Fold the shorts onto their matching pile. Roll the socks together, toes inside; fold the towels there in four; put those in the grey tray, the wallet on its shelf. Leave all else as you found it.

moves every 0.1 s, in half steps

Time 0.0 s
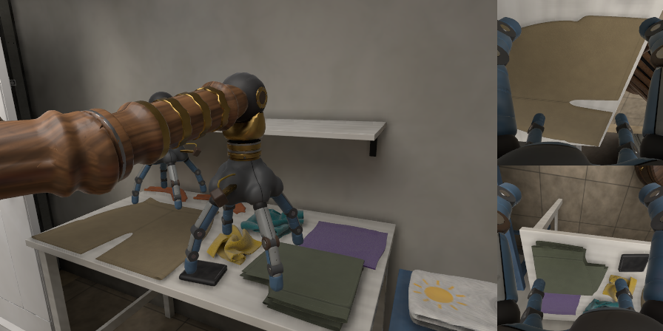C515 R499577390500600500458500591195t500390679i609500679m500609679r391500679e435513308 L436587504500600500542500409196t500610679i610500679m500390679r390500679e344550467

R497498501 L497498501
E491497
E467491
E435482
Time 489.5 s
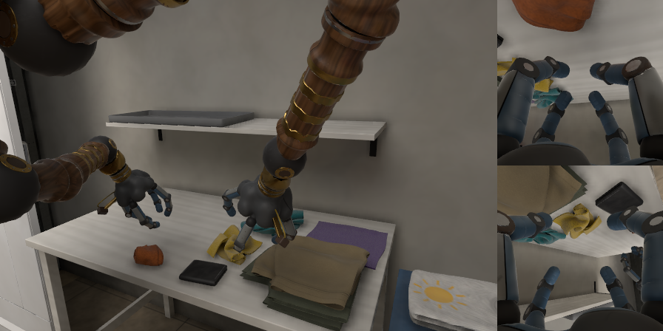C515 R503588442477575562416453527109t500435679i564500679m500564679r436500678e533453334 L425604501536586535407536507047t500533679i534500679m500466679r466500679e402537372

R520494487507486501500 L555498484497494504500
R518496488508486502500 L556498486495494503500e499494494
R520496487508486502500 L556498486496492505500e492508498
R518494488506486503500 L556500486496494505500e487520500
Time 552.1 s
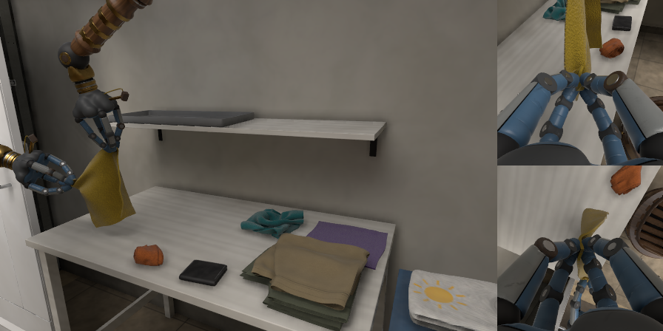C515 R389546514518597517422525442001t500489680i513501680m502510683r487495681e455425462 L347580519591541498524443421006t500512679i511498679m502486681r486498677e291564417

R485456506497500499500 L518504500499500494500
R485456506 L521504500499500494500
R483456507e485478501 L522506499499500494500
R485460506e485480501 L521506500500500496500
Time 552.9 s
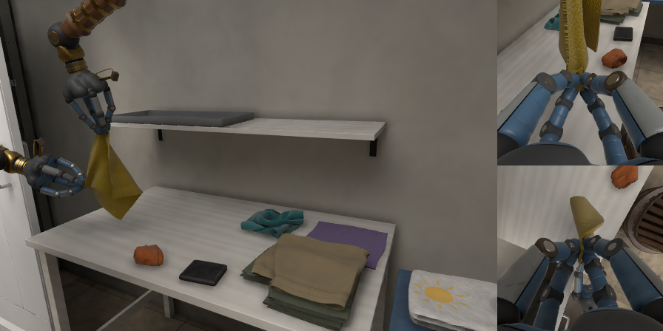C515 R382533517519597515422524442002t500490679i513502680m502511683r487496682e453422463 L355581521594534497519441422006t500512679i512499679m502487680r486499677e291565418

R501492497
hold
hold
L501498497500500500500
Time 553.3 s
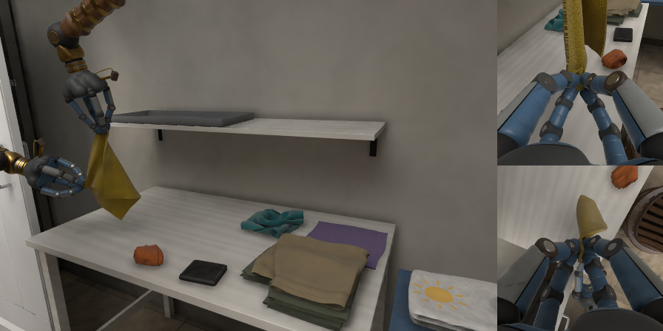C515 R382533517520597515423524442002t500490679i513502680m502511683r487496681e453422463 L355581521594534497519441422006t500512679i512499679m502487680r486499677e291565418

hold
hold
hold
hold
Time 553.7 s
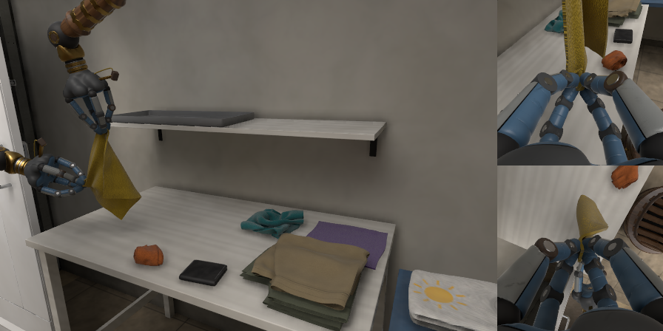C515 R382533517520597515422525442002t500490679i513502680m502511683r487496681e453422463 L355581521594533497518441422006t500512679i511499679m502487680r486499677e291565419

Lt500487492i480501487m498523486r515501491
Lt500501496i497501494m498506493r501501496
Lt500517500i516501499m498486498r486501501
Lt500521500i522501500m498479499r480501502
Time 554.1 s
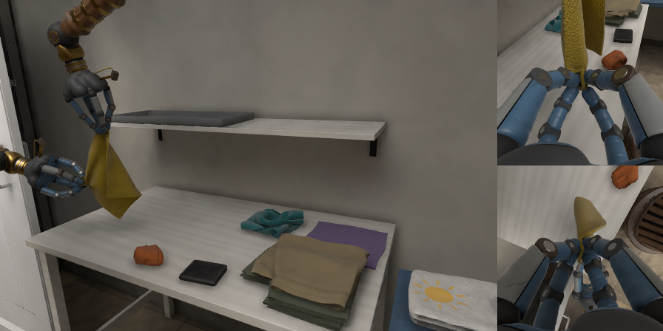C515 R382532517520597515422525442001t500489679i513502680m502511683r487496681e453422463 L355581521594533497518441422021t500523678i518500677m501482677r479499677e291565419

Lt500519500i524500502m498477500r480501503
Lt500509500i513500502m499487501r489501502
Lt500502500r497500500
Li500500501m500500501
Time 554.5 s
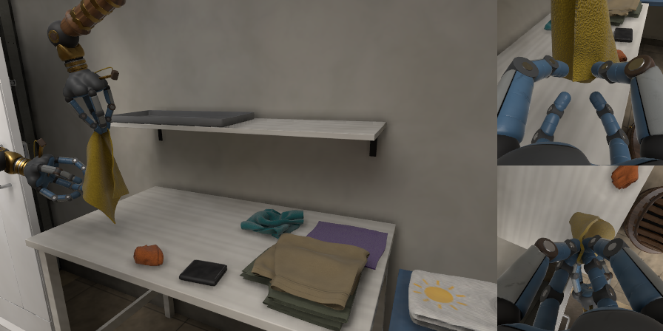C515 R382532517520597515422525442001t500489679i513502680m502511683r487496681e453422462 L355582521594534497519441422052t500536679i536500679m500464679r465500679e291565418

Li499500500r501500500
hold
hold
hold
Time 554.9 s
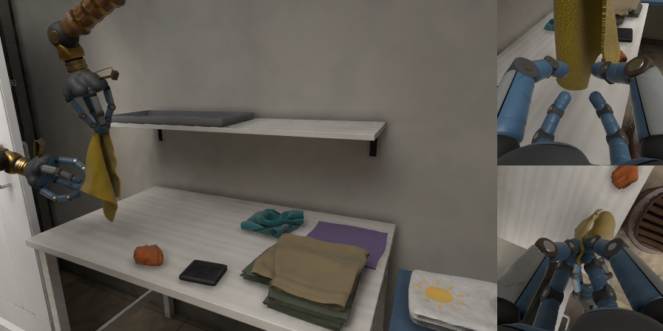C515 R382532517520597515422525442001t500489679i513502680m502511683r487496681e453422462 L355582521594534497519441422051t500535679i535500679m500465679r465500679e291565418

hold
hold
hold
hold
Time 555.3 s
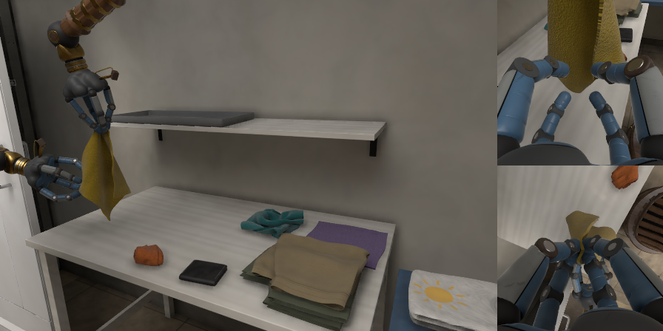C515 R382532517520597515422525442001t500489679i513502680m502511683r487496681e453422462 L355582521594534497519441422051t500535679i535500679m500465679r465500679e291565418

Rr528504482 L496500497
L492504498
L486506499
L481504499501498497500
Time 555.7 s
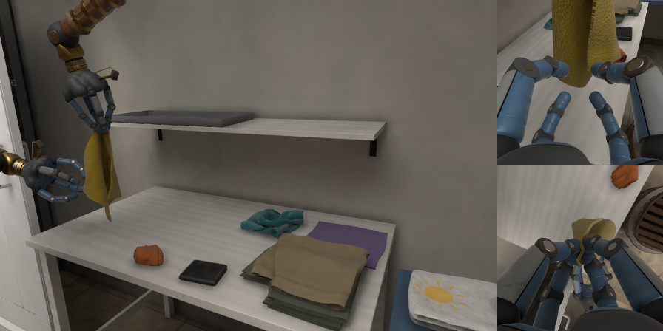C515 R382532517520597515422525442001t500489679i513502680m502511683r487496681e453422462 L352583521594533497519441422051t500535679i535500679m500465679r465500679e291565418

L478502501500498496500
L478504501500500496500
L479504500500500496500
L479504500500500496500
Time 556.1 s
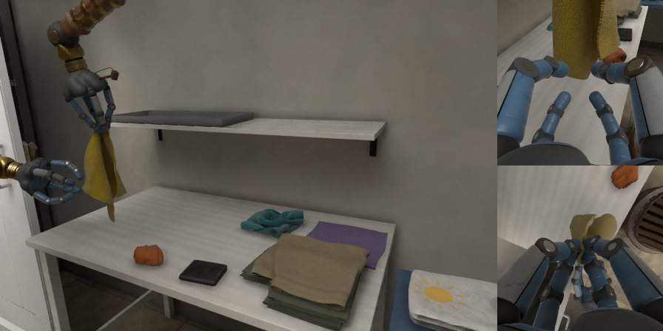C515 R382532517520597515422525442001t500489679i513502680m502511683r487496681e453422462 L347584521595530498517440422051t500535679i535500679m500465679r465500679e291565419

L480504501500500496500
L479504502500500496500
L479502500500500496500
L482502500500500496500
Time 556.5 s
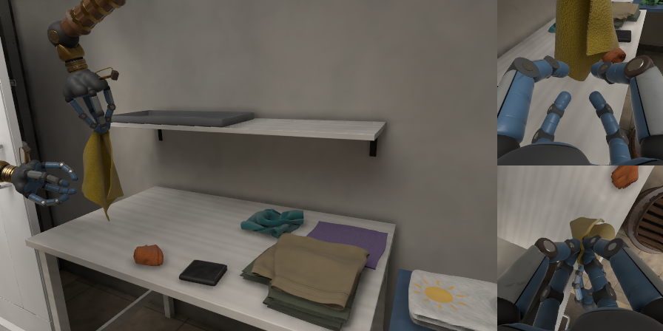C515 R382532517520597515422525442001t500489679i513502680m502511683r488496681e453422462 L343585522596526498515439422051t500535679i535500679m500465679r465500679e291565420

L487502500501500497500
L490500498
hold
L499498498
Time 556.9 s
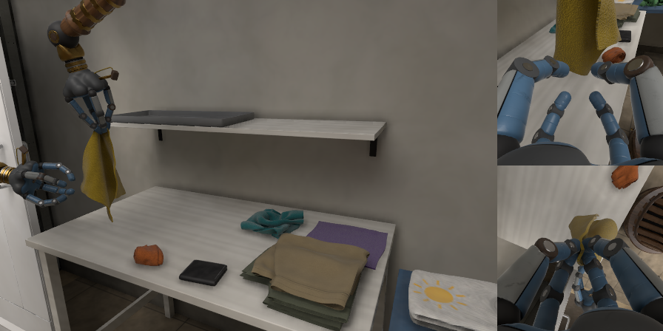C515 R382532517520597515422525442001t500489679i513502680m502511683r488496681e453422462 L341585522597525498514439422051t500535679i535500679m500465679r465500679e291565421

hold
hold
hold
hold
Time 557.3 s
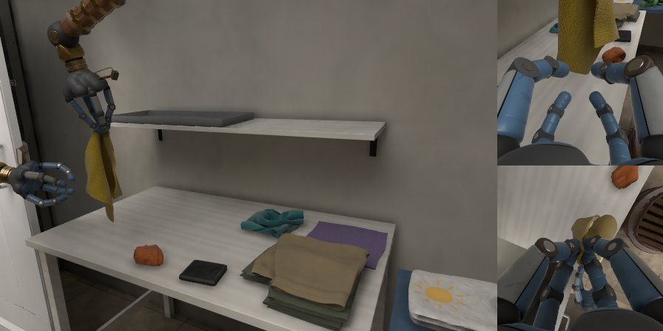C515 R382532517520597515422525442001t500489679i513502680m502511683r488496681e453422462 L341585522597525498514439422051t500535679i535500679m500465679r465500679e291565421

hold
hold
hold
hold
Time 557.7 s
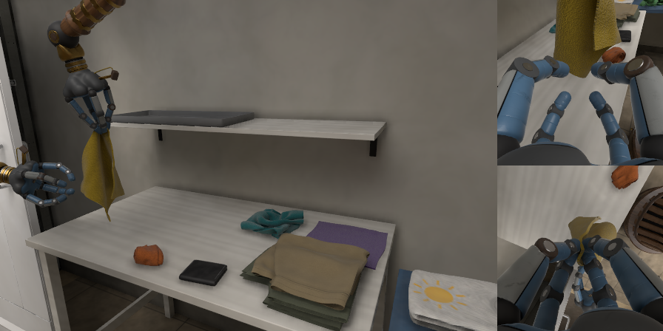C515 R382532517520597515422525442001t500489679i513502680m502511683r488496681e453422462 L341585522597525498514439422051t500535679i535500679m500465679r465500679e291565421

hold
hold
hold
hold
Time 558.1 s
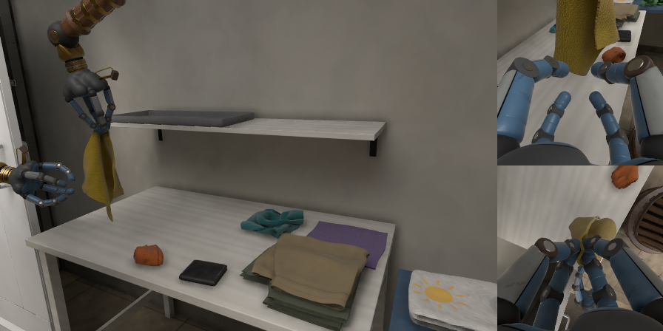C515 R382532517520597515422525442001t500489679i513502680m502511683r488496681e453422462 L341585522597525498514439422051t500535679i535500679m500465679r465500679e291565421

hold
hold
hold
hold
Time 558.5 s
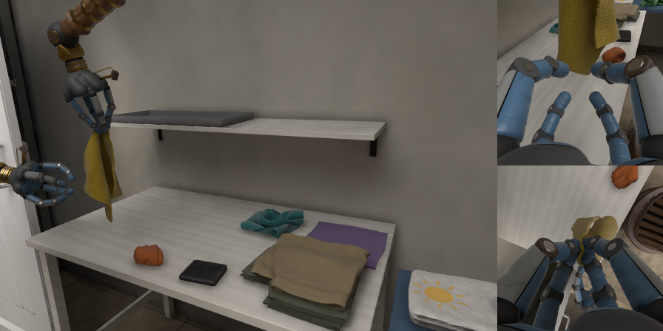C515 R382532517520597515422525442001t500490679i513502680m502511683r488496681e453422462 L341585522597525498514439422051t500535679i535500679m500465679r465500679e291565421

hold
hold
hold
hold
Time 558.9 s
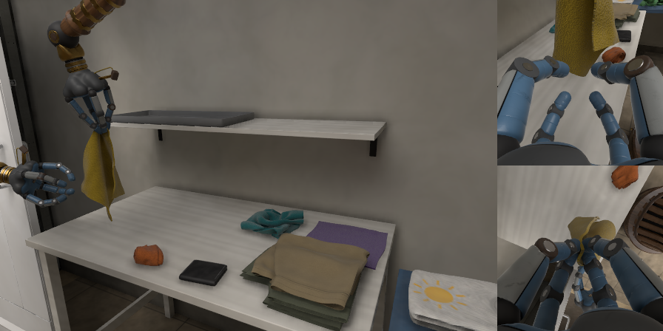C515 R382532517520597515422525442001t500490679i513502680m502511683r488496681e453422462 L341585522597525498514439422051t500535679i535500679m500465679r465500679e291565421

hold
hold
hold
hold
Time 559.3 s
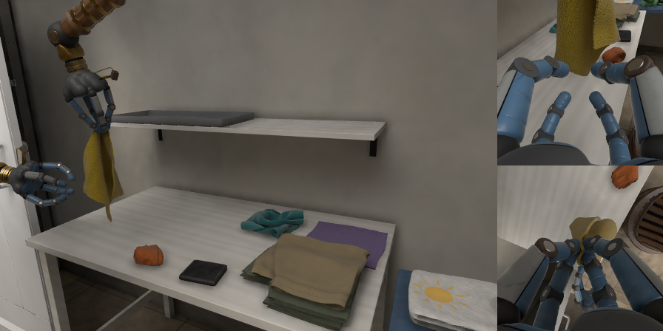C515 R382532517520597515422525442001t500490679i513502680m502511683r488496681e453422462 L341585522597525498514439422051t500535679i535500679m500465679r465500679e291565421

hold
hold
hold
hold
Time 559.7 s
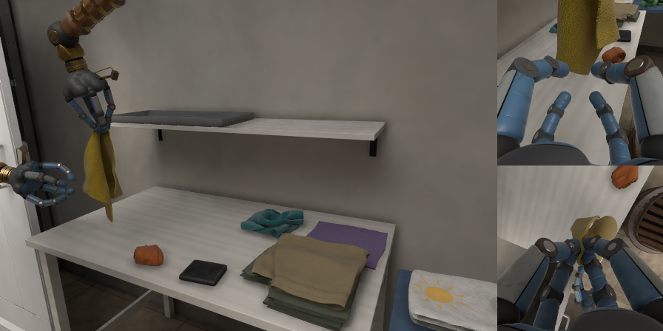C515 R382532517520597515422525442001t500490679i513502680m502511683r488496681e453422462 L341585522597525498514439422051t500535679i535500679m500465679r465500679e291565421

hold
hold
hold
hold
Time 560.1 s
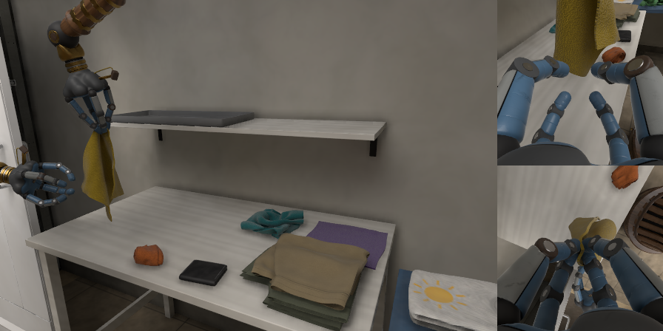C515 R382532517520597515422525442001t500490679i513502680m502511683r488496681e453422462 L341585522597525498514439422051t500535679i535500679m500465679r465500679e291565421

hold
hold
hold
hold
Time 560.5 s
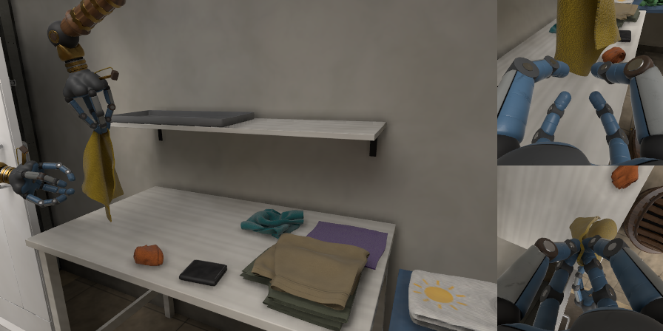C515 R382532517520597515422525442001t500490679i513502680m502511683r488496681e453422462 L341585522597525498514439422051t500535679i535500679m500465679r465500679e291565421

hold
hold
hold
hold
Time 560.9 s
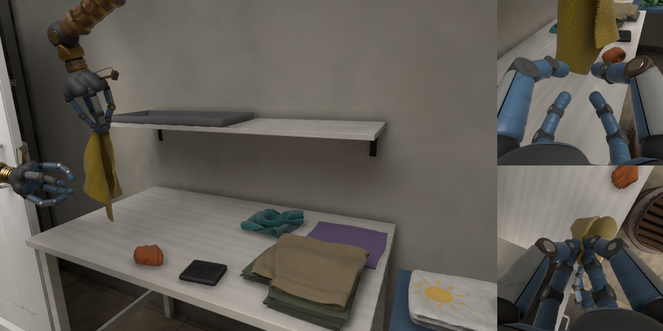C515 R382532517520597515422525442001t500490679i513502680m502511683r488496681e453422462 L341585522597525498514439422051t500535679i535500679m500465679r465500679e291565421

hold
hold
R502498499500496500500 L500498496499500498500i498500500m500502500r501500500
R504498503500492500500 L500498496496500497500t500496498i492500497m500507497r507500497
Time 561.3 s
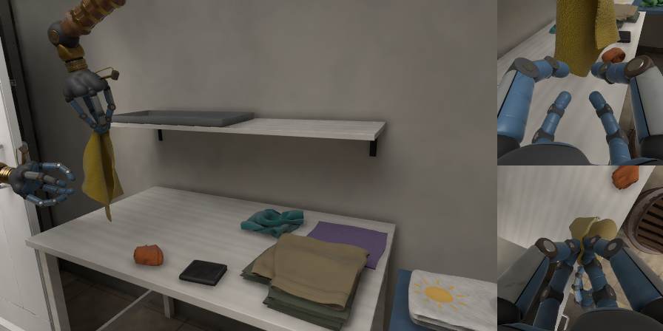C515 R382532518519597515424525440001t500490679i513502680m502511683r488496681e453422462 L340585522597525498514438422050t500535679i534500679m500466679r466500679e291565421

R505498504500486500500 L500496496494500497500t500498500i497500500m500503500r502500500
R504500507501482502500 L502494495492502498500t500498499i496500498m500504498r504500498
R505500509501482502500 L502494495492502498500t500493498i490500496m500510496r510500496
R505500509502482499500 L503494496492500498500t500501500i499500500m501500500r499500500
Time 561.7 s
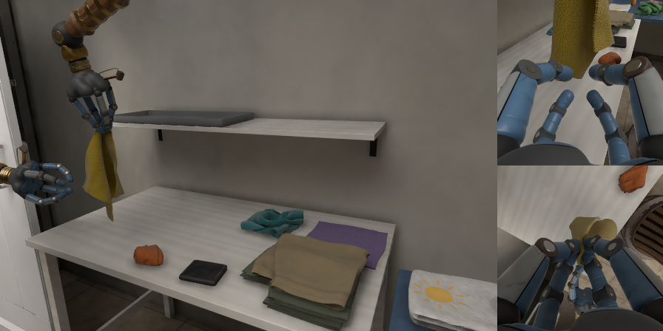C515 R383532520517597518432524431001t500489679i513502680m502511683r488496681e455423461 L341584522597522495512433426036t500529677i525500676m500474676r474500676e290565422

R504498507502480499500 L502494495492500498500t500497499i494500498m500505498r505500499
R504498507500480500500e507500496 L503494494492500498500t500503502i507500503m500494503r494500503
R502498508500480500500e505500497 L503494494492500498500t500498500i499500500m500502500r502500500
R502498508501480502500e507504496 L504496495492502498500t500502501i506500502m500494502r495500502
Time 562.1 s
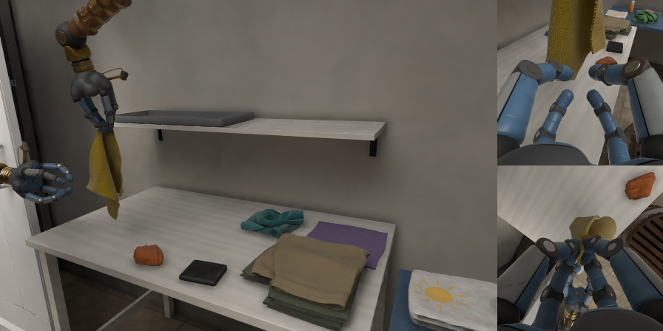C515 R383533522515597520442525422001t500489679i513502680m502511683r488496681e456423461 L341583521598520494511429430039t500531678i528500678m500472677r471500677e290565422

R502498508501482502500 L504496495492502498500t500501501
R504498507502482499500 L506494494492500498500
R503500505502480499500 L506494494492500498500i502500501
R501500506500480500500 L506494494492500498500m500500501
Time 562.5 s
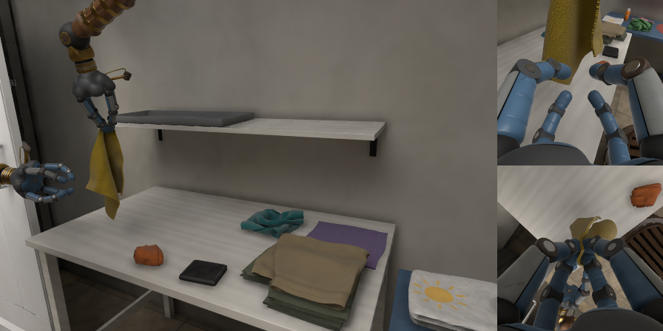C515 R384533525512597522454525415002t500489679i513502680m502511683r488495681e458423460 L342582520598518492509424435044t500532679i531500678m500468678r468500678e291565423

R501498506501482502500 L506494494491500496500
R499498507501482502500 L508494494491500496500
R499498507500480500500 L513494495489502497500
R499498507500480500500e502502499 L520494494486502496500
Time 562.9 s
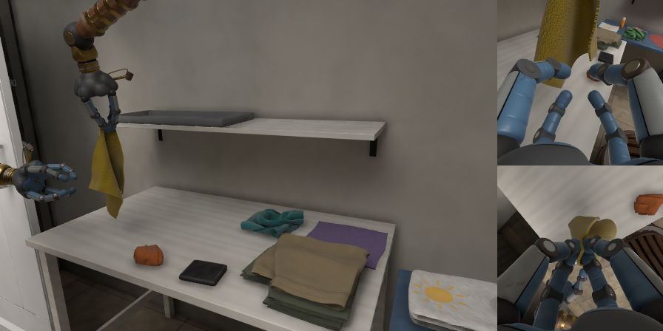C515 R383533527508597523467525409002t500489679i512502680m502511683r488495681e459425459 L344581520598515490506419441044t500532679i532500679m500468679r468500678e291565423

R498498508500482500500 L524494494486500496500
R498498508501484502500 L528494494486500496500
R498498505503486501500 L531494495489500497500
R497498504502488499500 L533494494489500497500
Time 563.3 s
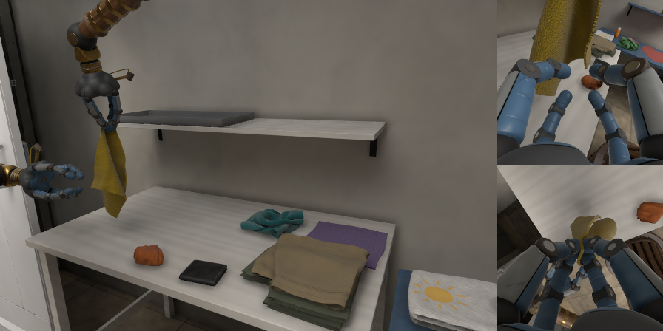C515 R383533530505597525480525405002t500489679i512502680m502511683r488495681e460425459 L351580519599510489503413450044t500532679i532500679m500468679r468500678e291565423

R496498502500488500500 L533494494489500497500
R497498504500488500500 L531494495492500498500
R497498504500490500500 L529496496492500498500
R496498505501490502500 L529496496492500498500
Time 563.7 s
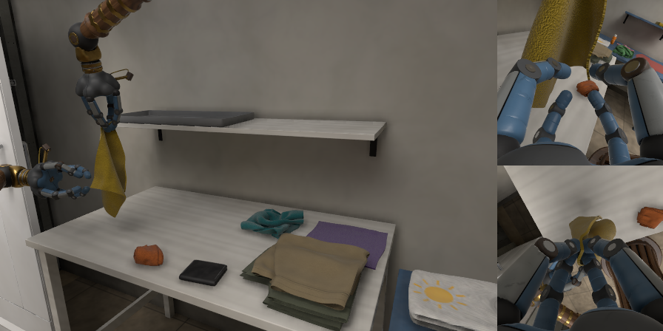C515 R381533531503597524488525404002t500489679i512502680m501511683r488495681e460426459 L358579518599507487501410457044t500532679i532500679m500468679r468500678e291565423

R496498502501490502500 L528496494494500497500
R498498501500492500500 L524496494495500498500
R498498501500494500500 L518496495495500498500
R499498498502496499500 L512496498
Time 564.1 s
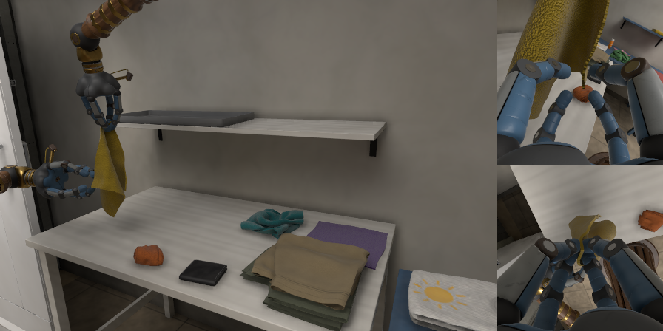C515 R381533532501597525494525403002t500489679i512503680m501511683r488495681e460427459 L363579518599505487500408461044t500532679i532500679m500468679r468500678e291565423

hold
hold
hold
hold
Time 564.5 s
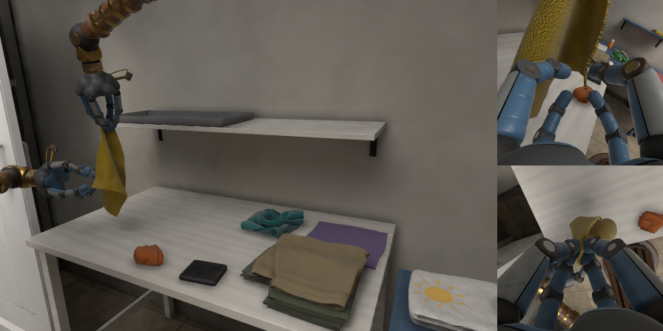C515 R381533532501597525494525403002t500489679i512503680m501511683r488495681e460427459 L363579518599505487500408461044t500532679i532500679m500468679r468500678e291565423

hold
hold
hold
hold
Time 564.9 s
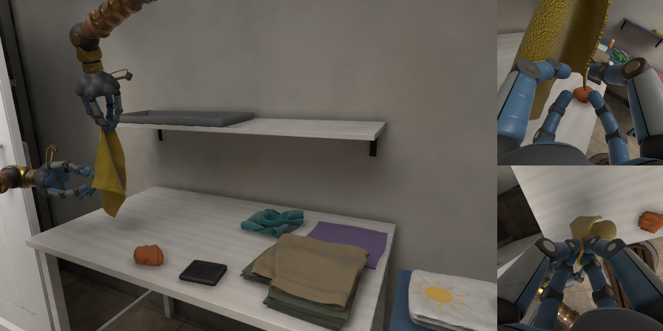C515 R381533532501597525494525403002t500489679i512503680m501511683r488495681e460427459 L363579518599505487500408461044t500532679i532500679m500468679r468500678e291565423

hold
hold
hold
hold
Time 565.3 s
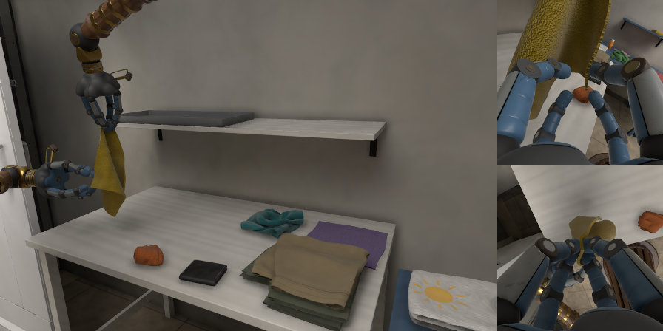C515 R381533532501597525494525403002t500489679i512503680m501511683r488495681e460427459 L363579518599505487500408461044t500532679i532500679m500468679r468500678e291565423

hold
hold
hold
hold
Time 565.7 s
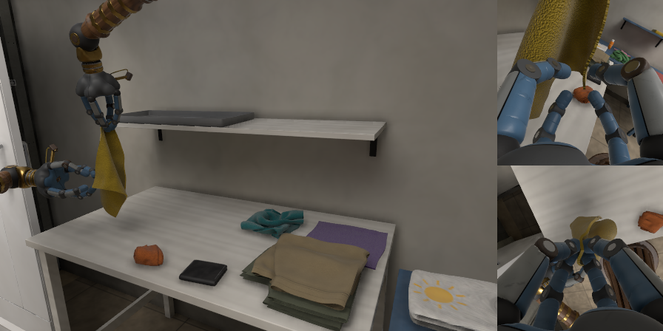C515 R381533532501597525494525403002t500489679i512503680m501511683r488495681e460427459 L363579518599505487500408461044t500532679i532500679m500468679r468500678e291565423

hold
hold
hold
hold
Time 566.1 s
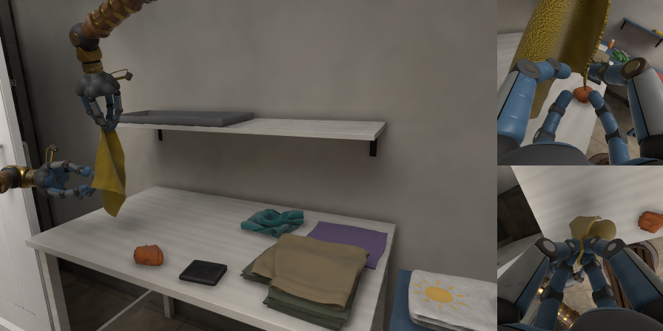C515 R381533532501597525494525403002t500489679i512503680m501511683r488495681e460427459 L363579518599505487500408461044t500532679i532500679m500468679r468500678e291565423

hold
hold
hold
hold
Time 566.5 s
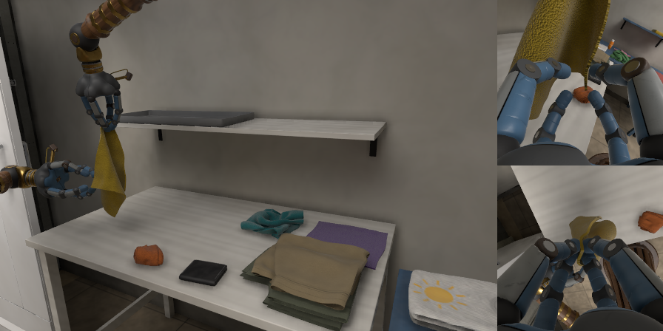C515 R381533532501597525494525403002t500489679i512503680m501511683r488495681e460427459 L363579518599505487500408461044t500532679i532500679m500468679r468500678e291565423

hold
hold
hold
hold
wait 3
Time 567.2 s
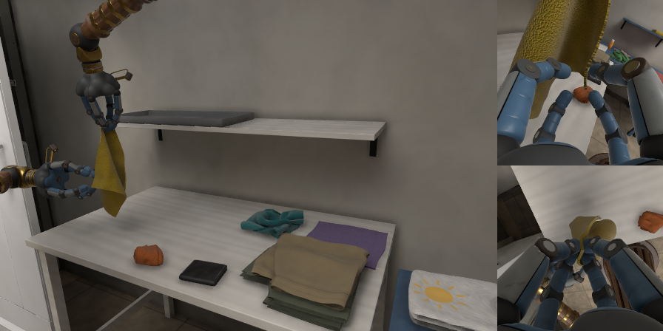C515 R381533532501597525494525403002t500489679i512503680m501511683r488495681e460427459 L363579518599505487500408461044t500532679i532500679m500468679r468500678e291565423

hold
hold
hold
hold
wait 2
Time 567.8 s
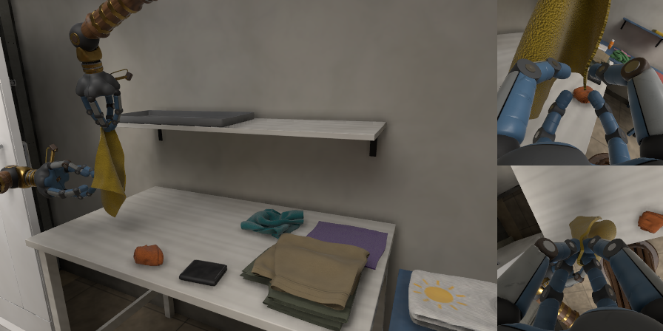C515 R381533532501597525494525403002t500489679i512503680m501511683r488495681e460427459 L363579518599505487500408461044t500532679i532500679m500468679r468500678e291565423

hold
hold
hold
hold
L501498493503500501500
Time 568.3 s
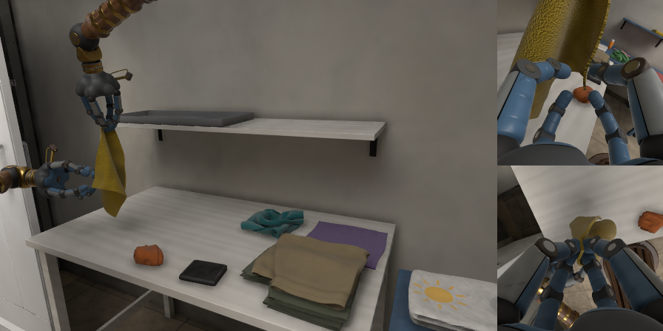C515 R381533532501597525494525403002t500489679i512503680m501511683r488495681e460427459 L363579518599505487500408461044t500532679i532500679m500468679r468500678e291565423

L502498490504500500500
L502498487509502500500
L504498486512502501500
L509498486510500502500
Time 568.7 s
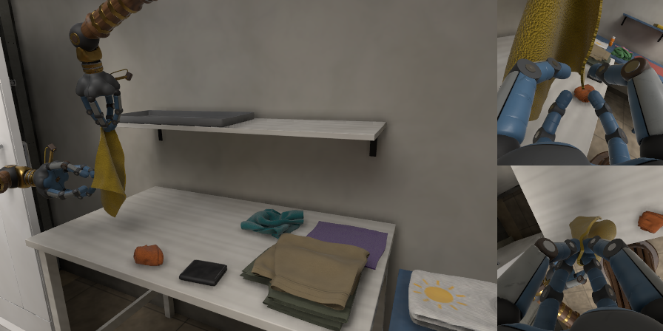C515 R381533532501597525494525403002t500489679i512503680m501511683r488495681e460427459 L363579516599506487500410456044t500532679i532500679m500468679r468500678e291565421

L512500489507500501500
L518500491
L523500492503500501500
R499498498 L524500494
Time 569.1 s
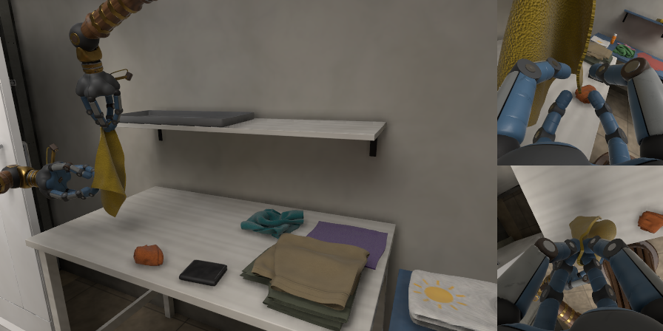C515 R381533532501597525494525403002t500489679i512503680m501511683r488495681e460427459 L367579514599507487500412452044t500532679i532500679m500468679r468500678e291565420

L522500495
L520500496
L518500495
L514500497
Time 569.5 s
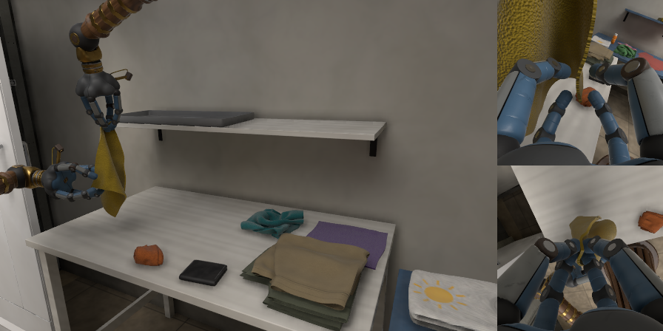C515 R381533532501597525494525403002t500489679i512503680m501511683r488495681e460427459 L372579514599507487500412452044t500532679i532500679m500468679r468500678e292565420

L508498498
L504498498
hold
hold
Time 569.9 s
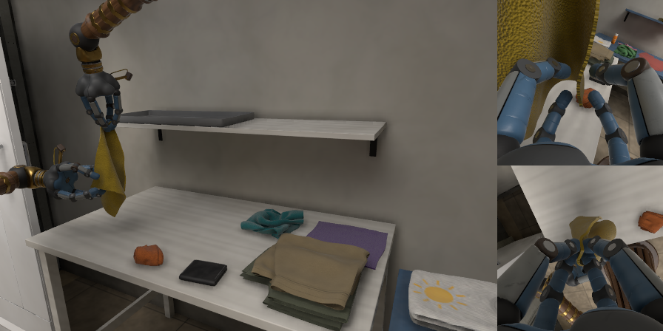C515 R381533532501597525494525403002t500489679i512503680m501511683r488495681e460427459 L373579514599507487500412452044t500532679i532500679m500468679r468500678e292565420

hold
Lt500497500i497500500m500504500r502500501
Lt500495500i495500500m500506500r504500501
Lt500495500i495500500m500506500r505500500
Lt500495500i495500500m500506500r506500500
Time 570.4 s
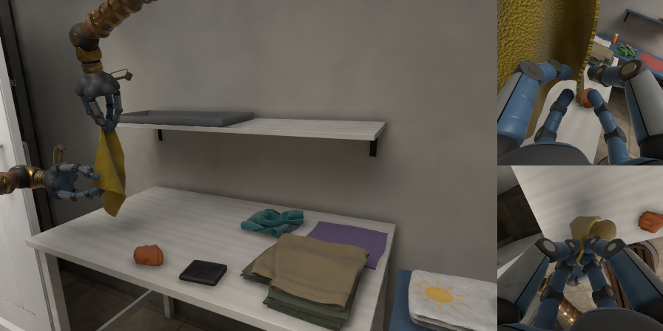C515 R381533532501597525494525403002t500489679i512503680m501511683r488495681e460427459 L373579514599507487500412452037t500528679i529500679m500472679r470500679e292565420

Lt500495500i495500500m500506500r506500500
Lt500495500i494500500m500506500r506500500
Lt500495500i494500500m500507500r506500500
Lt500495500i494500500m500507500r506500500
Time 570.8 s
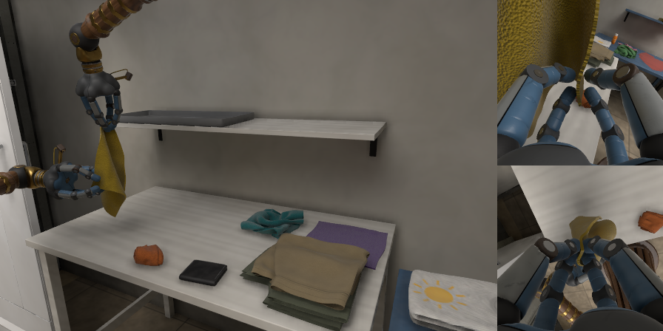C515 R381533532501597525494525403002t500489679i512503680m501511683r488495681e460427459 L373579514599507487500412452022t500521679i522500679m500480680r478500680e292565420

Lt500495500i494500499m500507499r506500499
Lt500495500i494500499m500507499r507500499
Lt500495499i494500499m500507499r506500499
Lt500494500i495500500r506500500
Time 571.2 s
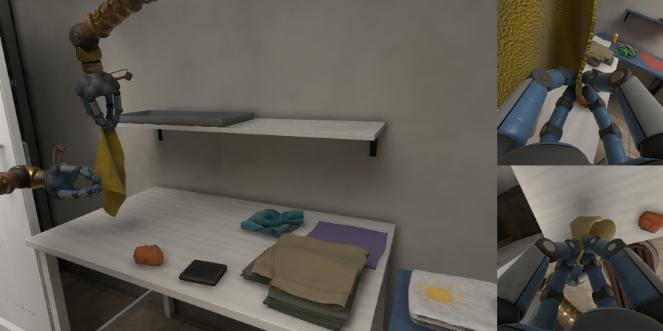C515 R381533532501597525494525403002t500489679i512503680m501511683r488495681e460427459 L373579514599507487500412452010t500516679i516500679m500486680r484501679e292565420

Li495500500m499507499r507499499
Lt500494499i494501499m499508500r508499499
Lt500492498i492501498m499510500r504499498
Lt500493498i496501498m499511498
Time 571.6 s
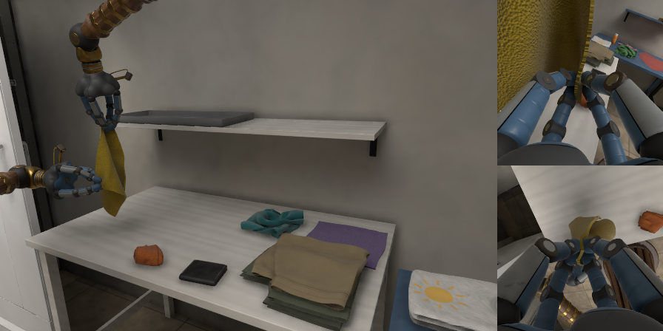C515 R381533532501597525494525403002t500489679i512503680m501511683r488495681e460427459 L373579514599507487500412452005t500514681i515499681m501489683r485502682e292565420

Lt500490495i487501493m499516492r515498492
Lt500484490i478502487m499525486r524498487
Lt500480487i471502482m498532481r530498482
hold
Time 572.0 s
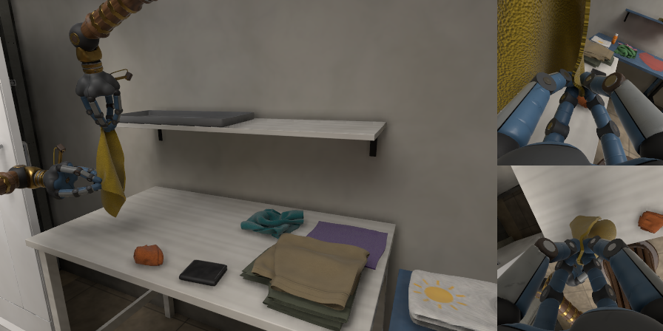C515 R381533532501597525494525403002t500489679i512503680m501511683r488495681e460427459 L373579514599507487500412452002t500512680i514498680m502491683r488502680e292565420

hold
Li473502483
Lm498531481
hold
